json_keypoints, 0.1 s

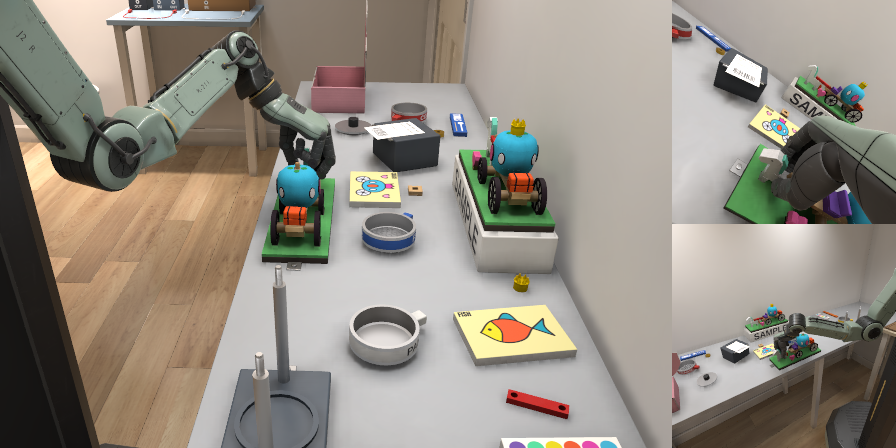R 63 593 54, 0 0 -100, 84 55 0, 10, tips 19 40 148, 31 68 150, 9 70 150, -13 51 67. Base. Camera 802 -231 558, -55 68 -49, 78 63 0
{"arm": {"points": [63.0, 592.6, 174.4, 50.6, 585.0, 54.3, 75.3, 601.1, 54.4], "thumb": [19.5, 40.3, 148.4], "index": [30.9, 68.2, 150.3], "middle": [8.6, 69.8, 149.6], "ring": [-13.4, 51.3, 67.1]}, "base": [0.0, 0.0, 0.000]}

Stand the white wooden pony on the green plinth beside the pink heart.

{"arm": {"points": [62.7, 592.3, 174.1, 54.3, 587.3, 54.1, 71.0, 598.2, 54.2], "thumb": [21.3, 48.8, 145.9], "index": [29.9, 62.9, 148.5], "middle": [8.3, 65.8, 147.8], "ring": [-13.4, 50.5, 67.7]}, "base": [0.0, 0.0, -0.001]}
